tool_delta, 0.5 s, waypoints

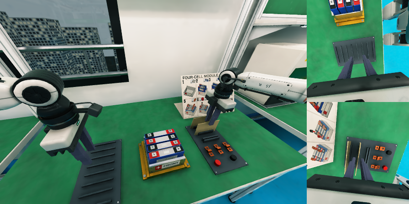R 310 413 400, 0 100 0, 23 0 -97, 20. L -224 354 185, 0 100 0, 23 0 -97, 38. Base. Camera 520, 0 58 82, 100 0 0

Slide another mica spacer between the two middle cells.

R501500501500500500480 L500500500
